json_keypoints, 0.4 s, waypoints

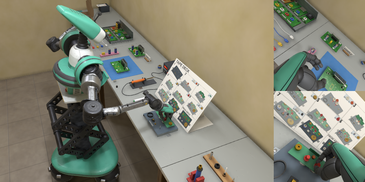R 423 -468 54, 6 1 -100, 100 5 6, 0, tips 15 35 124, 16 55 125, 7 45 63, -10 43 56, -22 42 51. L 364 425 199, 33 -72 -61, -53 -67 51, 32, tips 15 -24 124, 24 -70 125, 6 -70 125, -10 -40 66, -21 -39 60. Base. Camera -210 -1427 1096, 34 73 -60, 91 -41 2
{"right": {"points": [415.9, -469.0, 173.4, 413.0, -468.8, 53.0, 433.3, -467.8, 54.2], "thumb": [15.0, 34.6, 123.6], "index": [16.4, 55.1, 124.9], "middle": [6.7, 44.7, 63.0], "ring": [-9.7, 43.2, 56.0], "little": [-21.6, 41.6, 51.0]}, "left": {"points": [324.2, 511.5, 271.8, 350.1, 407.4, 212.1, 377.5, 442.3, 185.5], "thumb": [14.6, -23.6, 124.0], "index": [23.8, -70.4, 125.4], "middle": [6.2, -70.4, 125.4], "ring": [-9.9, -40.2, 66.2], "little": [-21.1, -39.3, 59.6]}, "base": [0.0, 0.0, 0.000]}

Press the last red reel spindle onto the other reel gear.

{"right": {"points": [415.8, -471.0, 174.9, 413.0, -470.7, 54.5, 432.9, -469.8, 55.7], "thumb": [15.9, 40.8, 122.6], "index": [17.3, 49.8, 123.0], "middle": [6.7, 44.7, 62.9], "ring": [-9.8, 43.3, 55.7], "little": [-21.3, 41.7, 51.1]}, "left": {"points": [324.5, 511.1, 272.1, 350.4, 407.1, 212.3, 377.7, 441.9, 185.9], "thumb": [14.8, -23.0, 123.9], "index": [23.8, -70.7, 125.4], "middle": [6.2, -69.6, 125.4], "ring": [-9.9, -40.3, 65.6], "little": [-21.5, -39.2, 59.1]}, "base": [-0.1, 0.0, 0.000]}
